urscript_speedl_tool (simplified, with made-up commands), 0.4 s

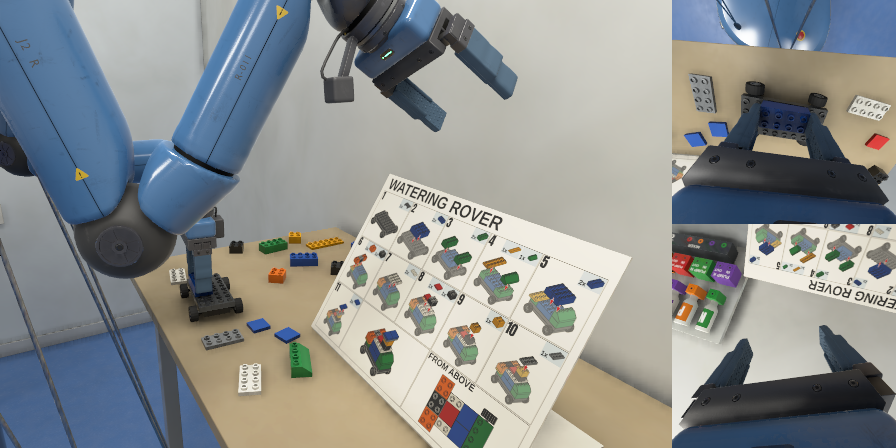R 145 38 554, 79 58 19, -50 44 75, 94. L -241 390 823, 0 100 -1, -44 1 90, 62. Base. Camera 449, 1 32 95, 100 -3 0

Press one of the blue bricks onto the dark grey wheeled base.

right: speedl(in_tool([0.000, 0.000, 0.000, 0.00, 0.00, 0.00]), a=5)
right: rq_move(0)
left: speedl(in_tool([0.001, 0.001, 0.011, 0.00, 0.00, 0.00]), a=5)
left: rq_move(113)
set_base([0.000, 0.000, 0.000])
